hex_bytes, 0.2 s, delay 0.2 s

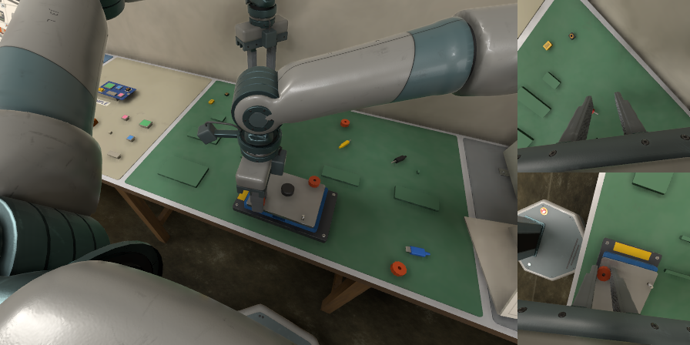R 1 458 277, 0 100 0, 24 0 97, 24. L 8 407 654, 0 100 0, 86 0 50, 43. Base. Camera 512, 0 79 61, 100 0 0

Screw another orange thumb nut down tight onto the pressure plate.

800800800802800D43E53800800800800800800A94800800800
